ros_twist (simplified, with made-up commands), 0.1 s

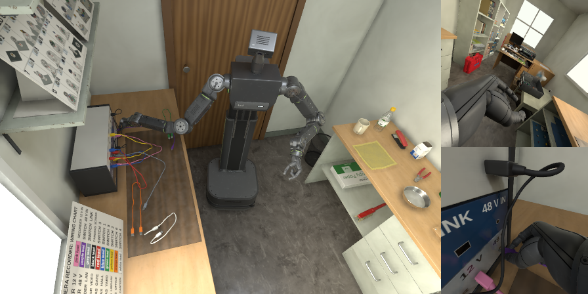R 80 -806 60, 22 -54 -81, -93 -37 0, 1, tips 15 30 104, 16 49 105, 6 38 53, -8 36 47, -18 35 43. L 501 181 202, 56 -74 -37, -76 -64 11, 13, tips 13 -21 104, 13 -57 105, 5 -36 63, -8 -34 55, -18 -33 50. Base. Camera 1243 -267 1282, -65 7 -76, 1 100 8

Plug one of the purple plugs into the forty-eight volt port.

right_twist: {linear: {x: 0.005, y: 0.009, z: -0.001}, angular: {x: -0.22, y: -0.02, z: -0.53}}
right_gripper: {position: 0.000}
right_thumb: {thumb_x: 0.000, thumb_y: 0.000, thumb_z: 0.000}
right_index: {index_x: 0.000, index_y: 0.000, index_z: 0.000}
right_middle: {middle_x: 0.000, middle_y: 0.000, middle_z: 0.000}
right_ring: {ring_x: 0.000, ring_y: 0.000, ring_z: 0.000}
right_little: {little_x: 0.000, little_y: 0.000, little_z: 0.000}
left_twist: {linear: {x: 0.001, y: -0.003, z: 0.000}, angular: {x: 0.00, y: 0.00, z: 0.00}}
left_gripper: {position: 0.013}
left_thumb: {thumb_x: 0.000, thumb_y: 0.000, thumb_z: 0.000}
left_index: {index_x: 0.000, index_y: 0.000, index_z: 0.000}
left_middle: {middle_x: 0.000, middle_y: 0.000, middle_z: 0.000}
left_ring: {ring_x: 0.000, ring_y: 0.000, ring_z: 0.000}
left_little: {little_x: 0.000, little_y: 0.000, little_z: 0.000}
cmd_vel: {linear: {x: 0.000, y: 0.000}, angular: {z: 0.00}}
